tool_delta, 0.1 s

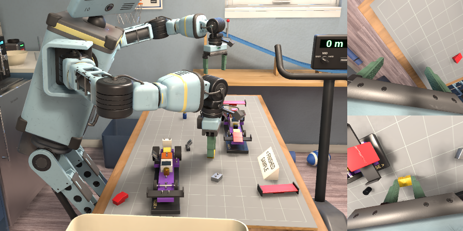R 114 499 1051, 0 100 0, -23 0 -97, 32. L 194 386 1723, 0 100 0, -78 0 -63, 110. Base. Camera 528, 0 34 94, 100 1 0

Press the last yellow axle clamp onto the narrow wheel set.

R500500500500500500468 L500500500
